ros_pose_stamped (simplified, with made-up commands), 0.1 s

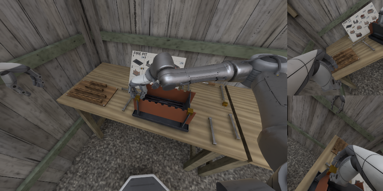R 526 1 190, -1 2 -100, 40 91 2, 26, tips 15 31 133, 25 72 135, 7 73 135, -11 67 131. L 495 449 302, 0 0 -100, -97 26 0, 39, tips 14 -23 134, 25 -78 136, 6 -78 135, -11 -80 131. Base. Camera 134 -4 603, 69 -5 -72, -7 -100 0
right_pose: {position: {x: 0.5262, y: 0.0012, z: 0.1898}, orientation: {x: -0.206, y: -0.978, z: -0.010, w: 0.005}}
right_gripper: {position: 0.0257}
right_thumb: {thumb_x: 0.0154, thumb_y: 0.0307, thumb_z: 0.1329}
right_index: {index_x: 0.0253, index_y: 0.0722, index_z: 0.1353}
right_middle: {middle_x: 0.0070, middle_y: 0.0728, middle_z: 0.1354}
right_ring: {ring_x: -0.0111, ring_y: 0.0668, ring_z: 0.1315}
left_pose: {position: {x: 0.4953, y: 0.4486, z: 0.3018}, orientation: {x: -0.609, y: 0.793, z: -0.003, w: 0.000}}
left_gripper: {position: 0.0392}
left_thumb: {thumb_x: 0.0140, thumb_y: -0.0230, thumb_z: 0.1344}
left_index: {index_x: 0.0247, index_y: -0.0784, index_z: 0.1357}
left_middle: {middle_x: 0.0062, middle_y: -0.0785, middle_z: 0.1354}
left_ring: {ring_x: -0.0110, ring_y: -0.0796, ring_z: 0.1314}
base: {forward: 0.0000, left: 0.0000, turn_left: 0.000}

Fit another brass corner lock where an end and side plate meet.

right_pose: {position: {x: 0.5260, y: 0.0010, z: 0.1854}, orientation: {x: -0.207, y: -0.978, z: -0.012, w: 0.006}}
right_gripper: {position: 0.0492}
right_thumb: {thumb_x: 0.0124, thumb_y: 0.0147, thumb_z: 0.1339}
right_index: {index_x: 0.0245, index_y: 0.0822, index_z: 0.1350}
right_middle: {middle_x: 0.0070, middle_y: 0.0818, middle_z: 0.1354}
right_ring: {ring_x: -0.0110, ring_y: 0.0818, ring_z: 0.1314}
left_pose: {position: {x: 0.4955, y: 0.4488, z: 0.3018}, orientation: {x: -0.609, y: 0.793, z: -0.003, w: 0.000}}
left_gripper: {position: 0.0394}
left_thumb: {thumb_x: 0.0140, thumb_y: -0.0232, thumb_z: 0.1344}
left_index: {index_x: 0.0241, index_y: -0.0788, index_z: 0.1355}
left_ring: {ring_x: -0.0111, ring_y: -0.0795, ring_z: 0.1314}
